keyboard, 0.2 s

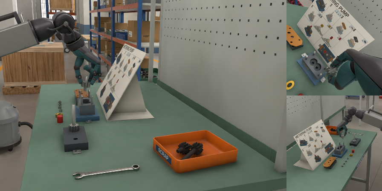R -208 230 1043, -13 99 -4, 84 13 53, 24, tips 15 27 121, 24 64 123, 7 68 123, -8 29 64, -17 31 56. Base. Camera 388, 1 26 97, 100 -3 0

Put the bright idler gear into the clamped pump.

> a7 f23 w31 j1 x15
